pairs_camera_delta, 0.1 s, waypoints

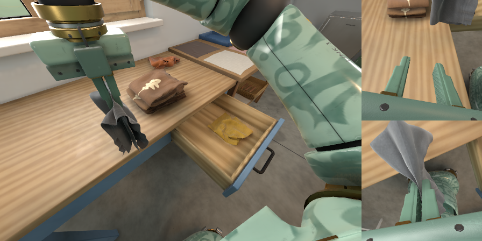R -141 -39 255, -4 68 73, 86 -35 37, 4. L -413 18 180, 63 -5 77, 53 76 -38, 35. Base. Head -26 49. Camera 1125, 0 -66 -75

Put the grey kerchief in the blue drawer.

R: position x=+8 y=+8 z=-4 rotation rx=-0.9 ry=-1.4 rz=-0.4 grip=+3 | L: position x=+0 y=+0 z=+0 rotation rx=-0.1 ry=-0.2 rz=+0.9 | base forward=+0 left=+0 turn_left=+0.0 | head pan=+0.8 tilt=-0.1
